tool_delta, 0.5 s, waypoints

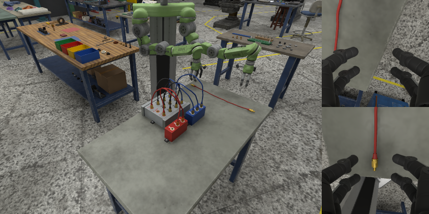R 288 753 1394, 9 99 7, -65 11 -75, 54, tips 18 -35 147, 18 35 146, -18 35 147, -18 -35 147. L 629 721 1247, -2 100 -6, 44 6 90, 54, tips 18 35 147, 18 -36 146, -18 -35 146, -18 36 146. Base. Camera 852, 0 60 80, 100 1 0

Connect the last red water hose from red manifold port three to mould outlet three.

R500494515488496506501t500500500i500500500m500500500r500499500 L487517506494499504500t500500500i500500500m500500500r500500500 B500500500
